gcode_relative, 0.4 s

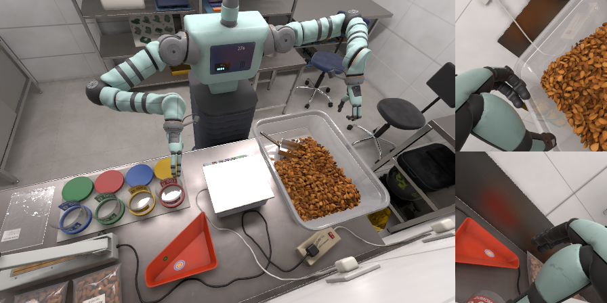R 451 -303 214, 37 -10 -92, 90 -21 38, 81, tips 13 -10 103, 18 89 104, 3 90 105. L 424 364 275, 0 0 -100, -100 0 0, 39, tips 13 -18 105, 20 -68 88, 4 -71 93. Base. Camera 836 -293 838, -52 23 -82, 30 95 7

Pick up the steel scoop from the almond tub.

T1 G91 G1 X-26.5 Y-25.6 Z-21.5 A2.7 B5.7 C-9.5 S80.6
